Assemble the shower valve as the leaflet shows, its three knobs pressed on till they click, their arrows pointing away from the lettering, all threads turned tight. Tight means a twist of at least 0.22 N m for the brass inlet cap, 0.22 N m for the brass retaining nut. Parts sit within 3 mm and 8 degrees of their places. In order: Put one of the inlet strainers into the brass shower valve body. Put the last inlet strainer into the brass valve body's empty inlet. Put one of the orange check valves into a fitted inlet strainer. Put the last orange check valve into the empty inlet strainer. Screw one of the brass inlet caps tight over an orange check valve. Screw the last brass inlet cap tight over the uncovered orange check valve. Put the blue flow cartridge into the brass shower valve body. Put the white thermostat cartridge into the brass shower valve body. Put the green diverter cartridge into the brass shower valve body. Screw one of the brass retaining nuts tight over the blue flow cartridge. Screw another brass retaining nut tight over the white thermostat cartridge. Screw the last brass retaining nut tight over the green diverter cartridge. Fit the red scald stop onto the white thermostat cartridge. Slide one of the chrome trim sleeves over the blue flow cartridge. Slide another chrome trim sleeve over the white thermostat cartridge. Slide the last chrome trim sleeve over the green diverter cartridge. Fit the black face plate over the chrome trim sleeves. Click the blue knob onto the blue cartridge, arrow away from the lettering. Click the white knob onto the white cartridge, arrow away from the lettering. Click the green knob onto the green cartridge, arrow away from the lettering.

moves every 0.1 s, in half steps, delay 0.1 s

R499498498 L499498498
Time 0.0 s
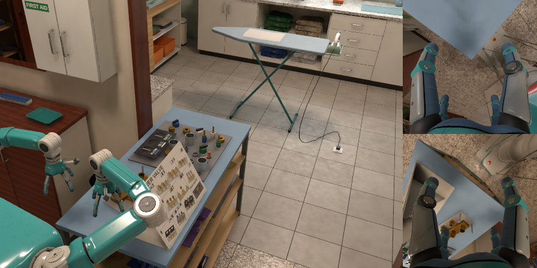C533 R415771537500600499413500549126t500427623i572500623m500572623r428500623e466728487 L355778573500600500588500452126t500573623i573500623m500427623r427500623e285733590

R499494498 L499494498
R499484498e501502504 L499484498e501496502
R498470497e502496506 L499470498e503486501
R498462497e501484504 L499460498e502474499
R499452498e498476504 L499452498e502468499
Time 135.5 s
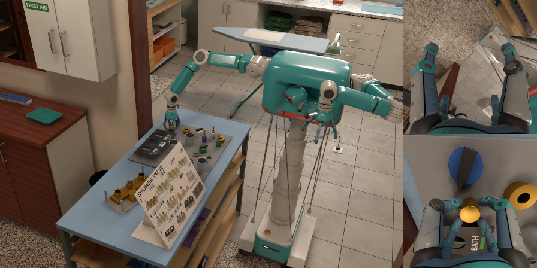C533 R462823761500600500542500409039t500475624i526500623m500527623r474500624e506715780 L639736622501600500408501539126t500573623i573500623m500427623r427500623e709697613

Rt500506500i494500500m500495500r506500500
Ri494500500m500495500r502500500
Rt500506497i492500496m500493497r509500496
Rt500514492i480500489m500481490r521500489
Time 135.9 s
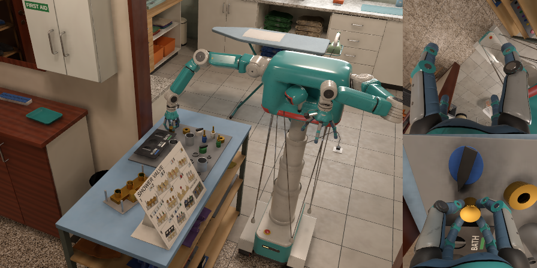C533 R462823761500600500542500409032t500479624i522500624m500524624r477500624e506715780 L639736622501600500408501539126t500573623i573500623m500427623r427500623e709697613

Rt500520488i472500483m500472484r529500482
Rt500519490m500474486r528500484
Ri474500485
Ri473500485m500474486
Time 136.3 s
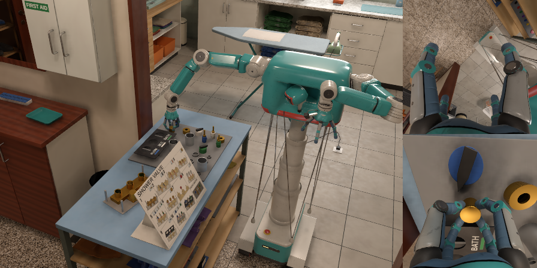C533 R462823761500600500542500409029t500480623i521500623m500523622r479500623e506715780 L639736622501600500408501539126t500573623i573500623m500427623r427500623e709697613

Rt500519490i473500484m500473485r528500484
hold
R499494502t500520489i472500483m500472484r529500483
R499474502i471500483r530500482
R500450500i471500482m500471483
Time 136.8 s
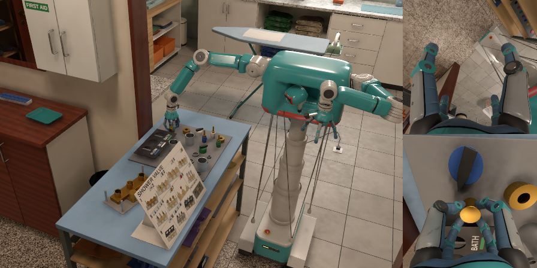C533 R462822761500600500542499409029t500480623i521500623m500522622r479500623e506714780 L639736622501600500408501539126t500573623i573500623m500427623r427500623e709697613

R502426494500496500500t500521488i470500481r531500481
R503414482500488500500m500470482
R504434445500462500500
R506464404500434500500
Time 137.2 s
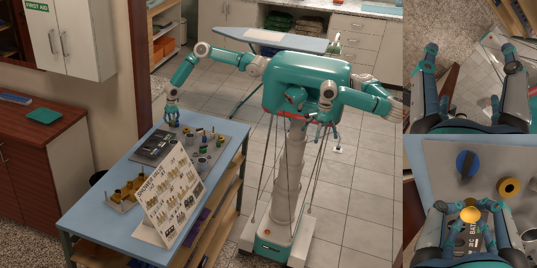C533 R462809759500600500545500411028t500480623i521500622m500522622r479500623e506702779 L639736622501600500408501539126t500573623i573500623m500427623r427500623e708697613

R504486382502420501500
R504492376502416501500
R507494375500414500500
R509494375500414500500
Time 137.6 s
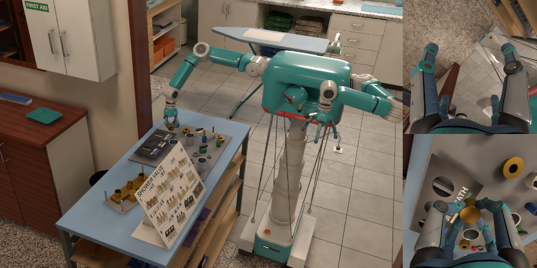C533 R463805736500600500586500448028t500480623i521500622m500522622r479500623e504707775 L639736622501600500408501539126t500573623i573500623m500427623r427500623e709697613

R507494375500414500500e485560441
R507494375500414500500
R508494379500416500500
R509496388500422500500
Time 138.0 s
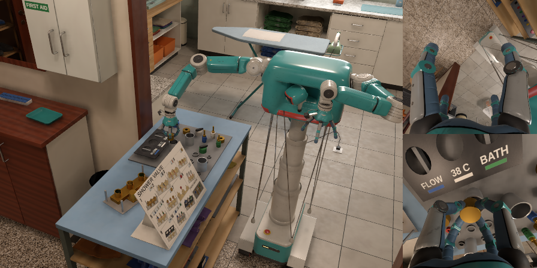C533 R464804705500600500598500519028t500480623i521500622m500522622r479500623e501723759 L639736622500600500408501539126t500573623i573500623m500427623r427500623e709697613

R506494412500440500500
R505494441500460500500
R504496474499480502500
R502496494
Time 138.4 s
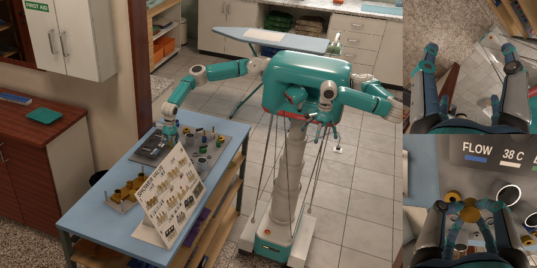C533 R466803688500600500584499554028t500480623i521500622m500522622r479500623e501728748 L639736621501600500408501539126t500573623i573500623m500427623r427500623e709697613

hold
R499498502500500500500
hold
hold
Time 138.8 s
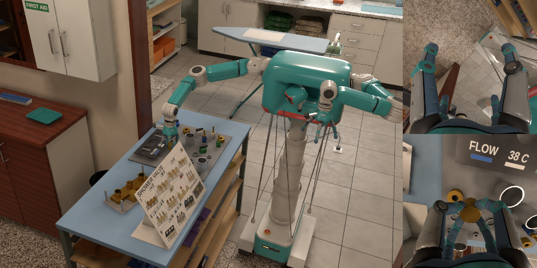C533 R465803688500600500583500556028t500480623i521500622m500522622r479500623e501728747 L639736622501600500408501539126t500573623i573500623m500427623r427500623e709697613

hold
B506500500
B517500500
B529500500
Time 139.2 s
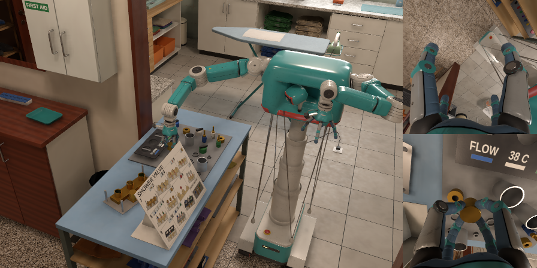C533 R465803686499600500583501556028t500480623i521500622m500522622r479500623e499728744 L638735621500600500408501539126t500573623i573500623m500427623r427500623e707697609

B539500500
B548500500
B556500500
B562500500
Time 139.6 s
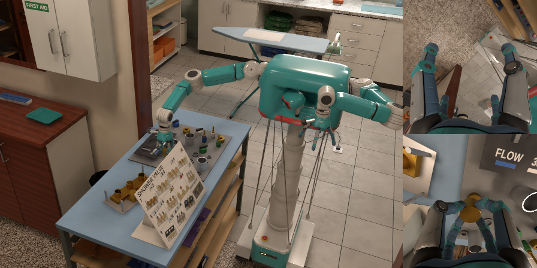C533 R459803672500600500583500556028t500480623i521500622m500522622r479500623e494728732 L632736606500600500408501539126t500573623i573500623m500427623r427500623e702697597

B565500500
B564500500
R501496502 B562500500
B558500500
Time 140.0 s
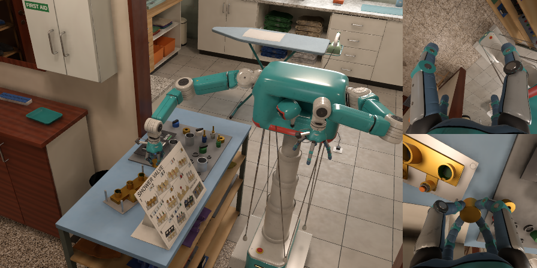C533 R447803643500600500583500556028t500480623i521500622m500522622r479500623e481728701 L620736577501600500408501539126t500573623i573500623m500427623r427500623e689697566

B551500500
B540500500
B529500500
B518500500
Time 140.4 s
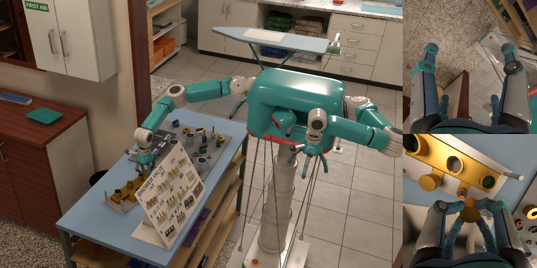C533 R439803625500600501583500556028t500480623i521500622m500522622r479500623e474728684 L612736558501600500408501539126t500573623i573500623m500427623r427500623e682697549

hold
hold
hold
R502516501
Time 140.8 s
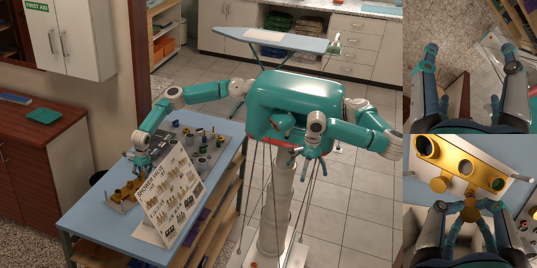C533 R438803623500600500583500556028t500480623i521500622m500522622r479500623e473728683 L611736556501600500408501539126t500573623i573500623m500427623r427500623e681697548

R502536499498500499500
R502544501
R499540502
R501532502
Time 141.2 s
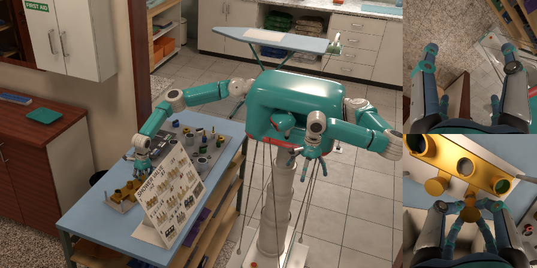C533 R438811622500600499583500556028t500480623i521500622m500522622r479500623e474733680 L611736556501600500408501539126t500573623i573500623m500427623r427500623e681697548

R502524501
R502520501
R501518502
R501510502
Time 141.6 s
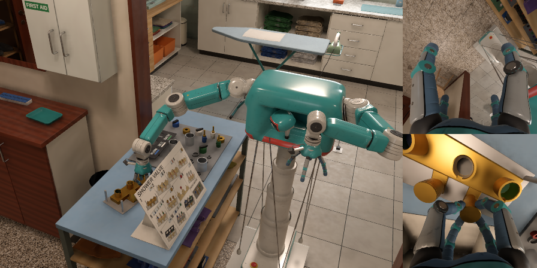C533 R438817622500600499583500556028t500480623i521500622m500522622r479500623e475737679 L611736557501600500408501539126t500573623i573500623m500427623r427500623e681697548

hold
Ri470501482m499470482r531501481
hold
R501502502500502500500t500520489i471501483m499471483r530501482
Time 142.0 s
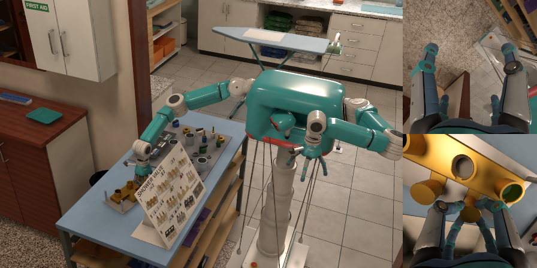C533 R438817622500600499583501556028t500480623i521500622m500522622r479500623e475737679 L611736557501600500408501539126t500573623i573500623m500427623r427500623e681697548

R503500503500512500500t500519490i472501484m499472484r529501484
R503500503500528500500i473501485m499473485r528501484
R503500503500558500500t500518490i474501485m499474485r527501485
R503500503500586500500t500518491i474501486m499474486r527501485
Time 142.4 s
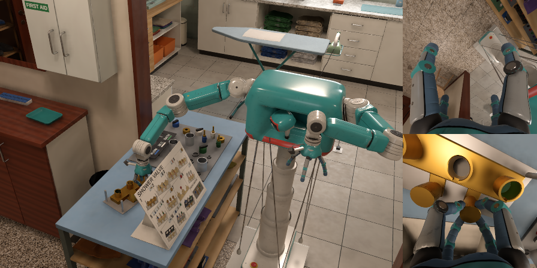C533 R438817622500600499590501543028t500480623i521500622m500522622r479500623e475737679 L611736557501600500408501539126t500573623i573500623m500427623r427500623e681697548

R503500503499600498500i475501486m499475486r526501486
R503500503499604498500i475501486m499475486r526501486
R503500503501606498500i475501487m499475487r526501486
R504500501501606498500t500517491i475501487m499475487r526501486e501500498
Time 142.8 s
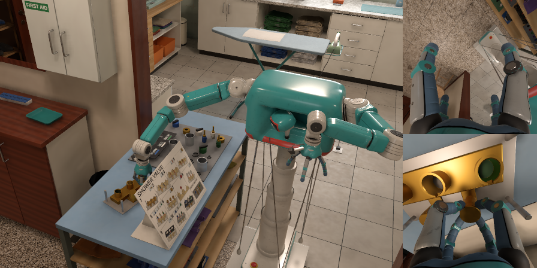C533 R438817623500600499598500481029t500480623i521500622m500522622r479500623e476738680 L611736557501600500408501539126t500573623i573500623m500427623r427500623e681697548

R504500501500604500500
R504500501498602499500
R502500501498602499500
R502500501499604498500
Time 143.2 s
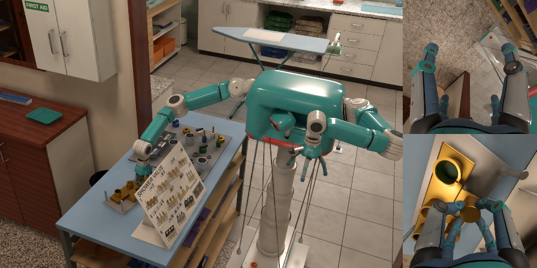C533 R438817623499600499549499413029t500480623i521500623m500522622r479500623e476738680 L611736557501600500408501539126t500573623i573500623m500427623r427500623e681697548

R502500501499604498500
R502500501498604499500
R502498501500604500500i475501486m499475486r525501486
R500498500500604500500i475501486m499475486r525501486
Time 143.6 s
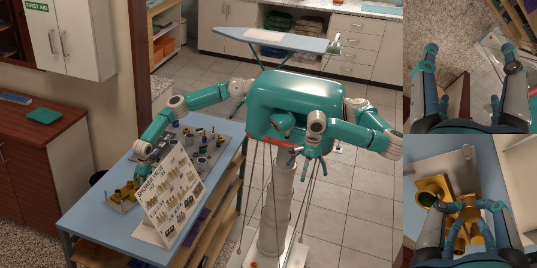C533 R438817623500600499483499401029t500480623i521500623m500522622r479500623e476740680 L611736557501600500408500539126t500573623i573500623m500427623r427500623e681697548

R499500502498602499500i476501486m499475486r525501486e501502498
R499498502498602499500i475501486m499475486r526501486
R499498502498604499500i475501486m499475486r525501486
R499500502498604499500i475501486m499475486r525501486
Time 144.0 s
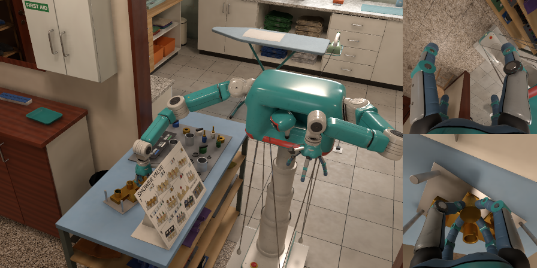C533 R439817623500600500419500441029t500480623i521500623m500522622r479500623e477740680 L611736557500600500408500539126t500573623i573500623m500427623r427500623e681697548

R499498502500604500500i475501486m499475486r525501486
R499498504500604500500i475501486m499475486r525501486
R499498504498604499500i475501486m499475486r525501486
R499498504498604499500i475501486m499475486r525501486e501502504
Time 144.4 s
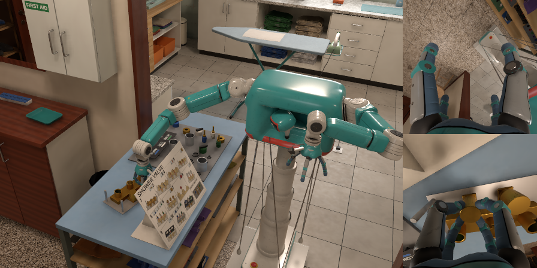C533 R439817622500600499403500523029t500480623i521500623m500522622r479500623e478743680 L611736556501600500408501539126t500573623i573500623m500427623r427500623e681697548

R499498504500602500500i475501486m499475486r525501486
R501498504500602500500i475501487m499475487r525501487
R501498504500604500500i475501487m499475487r525501487
R500498506500596500500i475501486m499475486r525501486
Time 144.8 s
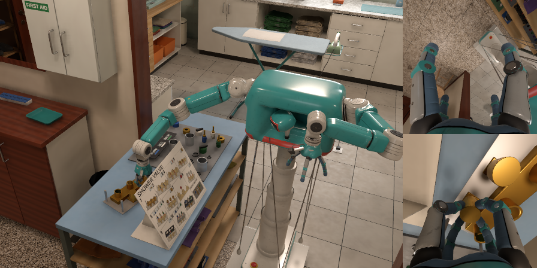C533 R438817622500600499438501579029t500480623i521500623m500522622r479500623e478743680 L611736556501600500408501539126t500573623i573500623m500427623r427500623e681697548

R500498506500562500500i475501486m499475486r525501486
Ri475501486m499475486r525501486
Ri475501486m499476486r525501486
Ri475501486m499476486r525501486
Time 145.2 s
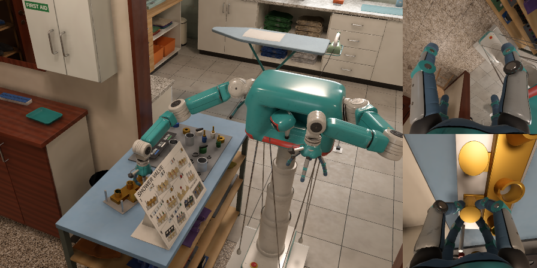C533 R438817622500600499480501598029t500480623i521500623m500522622r479500623e479745680 L611736556501600500408501539126t500573623i573500623m500427623r427500623e681697548

Rt500513494i481501491m499481491r519501491
R503500505t500505499i493500498m500493498r507500498
R503500505502496501500t500499500i501500500m500501500r499500500
R501500504500486500500t500498500i502500500m500502500r498500500
R501502504500470500500t500497500i503500500m500503500r497500500
R501500504500438500500t500497500i503500500m500504500r496500500
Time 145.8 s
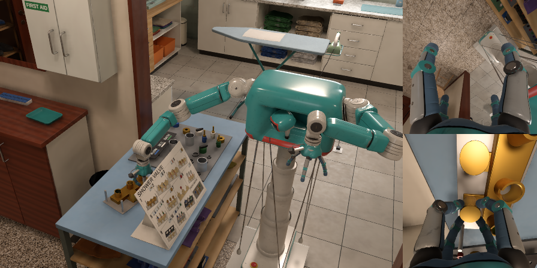C533 R438818622500600499477501597033t500477623i523500623m500524623r477500623e479745680 L611736557501600500408501539126t500573623i573500623m500427623r427500623e681697548

R501498502502406501500t500495499i505500500m500504500r495500500
R500496500500392500500t500495499i505500499
R500496500500390500500t500497500i503500500e494486498
R500496500499388502500i501500500
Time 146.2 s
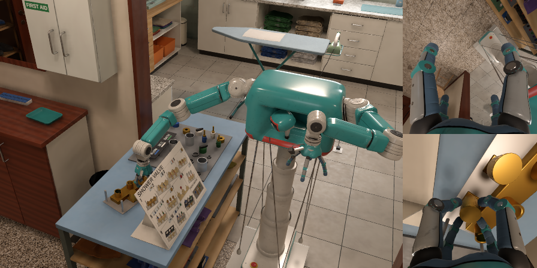C533 R438818623500600499425501566042t500472623i528500623m500528623r473500623e478744680 L611736557501600500408501539126t500573623i573500623m500427623r427500623e681697548

R500496500499388502500r499500500
R502496501500388500500m500501501
R502496501502390501500
R499498502502390501500
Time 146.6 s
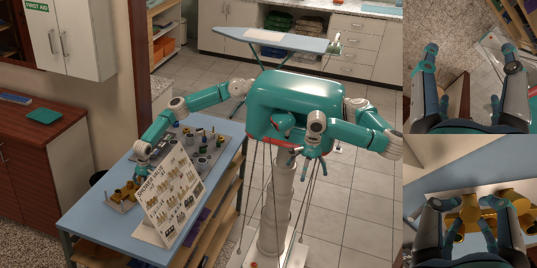C533 R439818623500600499402500479045t500471623i529500623m500529623r471500623e477741680 L611736557501600500408501539126t500573623i573500623m500427623r427500623e681697548

R499496502500388500500
R499496502500388500500
R502498501500388500500
R502498501500390500500
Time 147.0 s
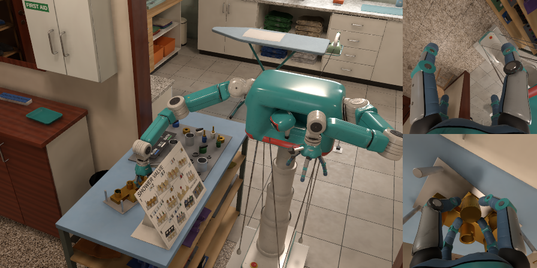C533 R438818623500600499450499414045t500471623i529500623m500529623r471500623e477740680 L611736557501600500408501539126t500573623i573500623m500427623r427500623e681697548

R500498500499390502500e496488499
R500498500501388502500
R499496502502388501500
R501496502500390500500
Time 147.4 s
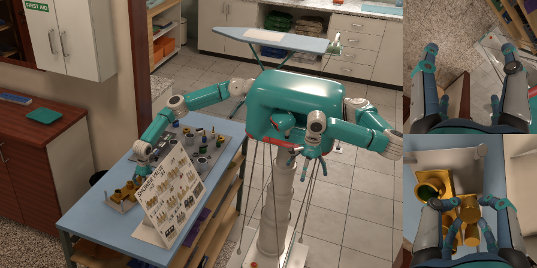C533 R438818623500600499530499405045t500471623i529500623m500529623r471500623e476738679 L611736557501600500408501539126t500573623i573500623m500427623r427500623e681697548

R501496502500390500500
R501498502502388501500
R502498501500388500500
R500498500500390500500
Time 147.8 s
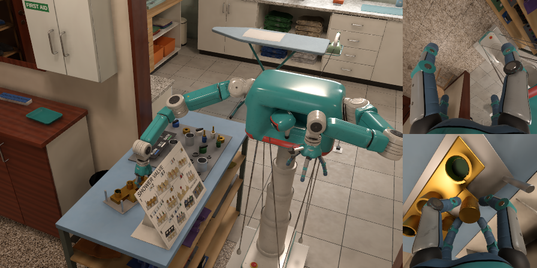C533 R438818623500600500591500458045t500471623i529500623m500529623r471500623e476738679 L611736557501600500408501539126t500573623i573500623m500427623r427500623e681697548

R499498502499390502500t500505500i496500500m500495500r504500500
R502496501499388502500i495500500m500494500r505500500
R501496502499396502500t500505500i495500500m500494500r505500500
R500496500500436500500t500505500i495500500m500494500r505500500
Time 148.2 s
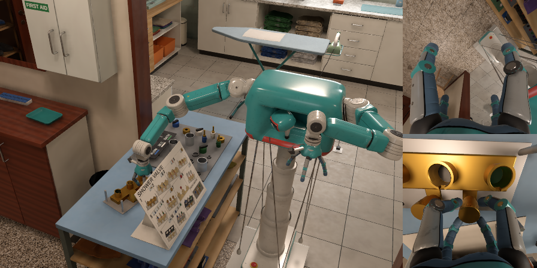C533 R439818623500600499596500529038t500474623i527500623m500526624r474500623e476737680 L611736557501600500408501539126t500573623i573500623m500427623r427500623e681697548

R500498500500476500500t500501500i495500500m500494500r505500500
Ri495500500m500499500r501500500
R501498502500502500500t500505498i495500498m500493497r505500498
R499498502500512500500t500513495i486500493m500484492r515500493
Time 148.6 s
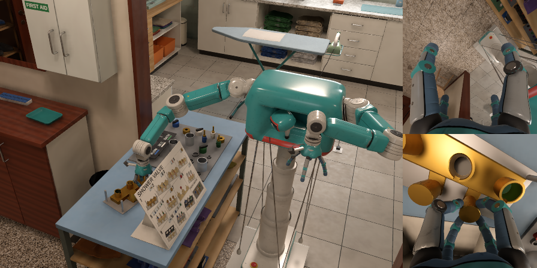C533 R438818623500600499584500555033t500476624i523500624m500523624r476500624e476737679 L611736557501600500408501539126t500573623i573500623m500427623r427500623e681697548

R500498500500528500500t500516494i482500491m500480490r520500491
R502498501500562500500t500514494e498496499
R501496502500594500500i482500491m500480490r519500491
R501496502500608500500t500514493m500479490r519500491
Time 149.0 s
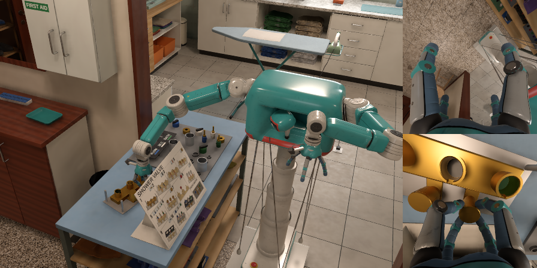C533 R438818623500600499597500524030t500478623i521500623m500521623r478500623e475737679 L611736557501600500408501539126t500573623i573500623m500427623r427500623e681697548

R499496502498612499500t500515493i481500491r520500491
R499496502498612499500m500478489r520500490
R501496502500612500500i480500490r521500490
R501496502501612498500t500515493
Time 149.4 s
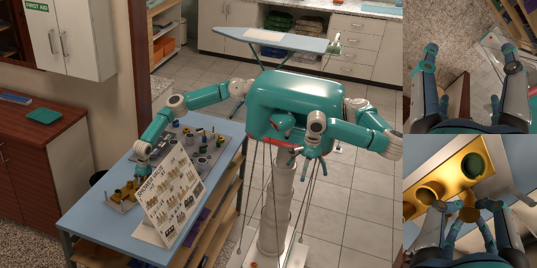C533 R438818623500600499589500454030t500478623i521500623m500521623r478500623e476738680 L611736557501600500408501539126t500573623i573500623m500427623r427500623e681697548

R499496502499610498500t500517492i479500489m500476487r523500488
R499496502498610499500i478500489
R501496502500612500500i478500488m500475486e500498500
R501496502500612500500t500518491i476500487m500474486r525500487
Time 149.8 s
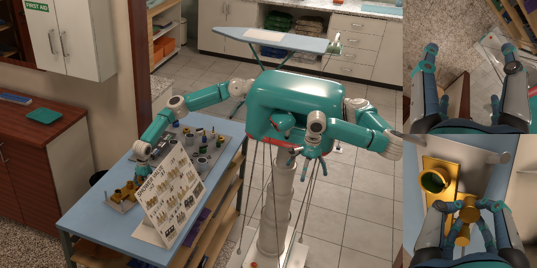C533 R438818623500600499516499401029t500479623i521500622m500521623r478500623e476739680 L611736557501600500408501539126t500573623i573500623m500427623r427500623e681697548

R501496504500612500500m500473485r525500486
R501496504498612499500
R501496504498612499500
R501496504500612500500
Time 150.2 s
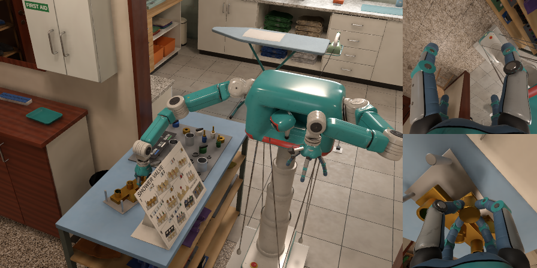C533 R438818622500600499446499416029t500479623i521500622m500521623r478500623e477740680 L611736556501600500408501539126t500573623i573500623m500427623r427500623e681697548

R501496504501612498500
R501496504498612499500
R501496504498610499500e501500504
R503496505500610500500
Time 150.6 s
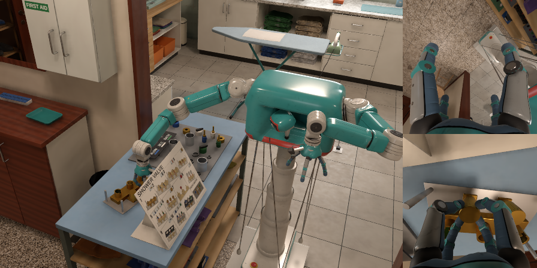C533 R438818622500600499400500493029t500479623i521500623m500521623r479500622e477742680 L611736556501600500408501539126t500573623i573500623m500427623r427500623e681697548

R503496505500612500500
R503496503500612500500
R503496503500612500500
R503496503498612499500
